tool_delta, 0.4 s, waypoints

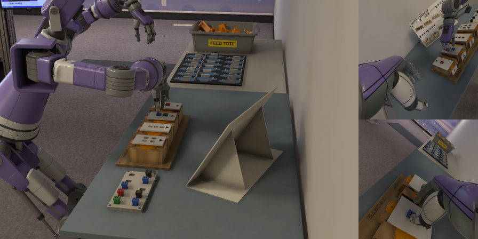R -85 732 1853, 1 100 -1, 17 1 98, 27, tips 15 26 124, 24 68 125, 6 68 126, -10 40 66. L -164 526 2180, 0 100 0, -81 0 59, 48, tips 15 -15 125, 24 -78 125, 6 -79 125, -10 -40 67. Base. Camera 843, 0 39 92, 100 0 0

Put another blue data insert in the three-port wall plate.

R485347496496500500499t499500500i500500500m500500500r500500500 L500500500500500500501t500500500i500500500r500500500 B500500500
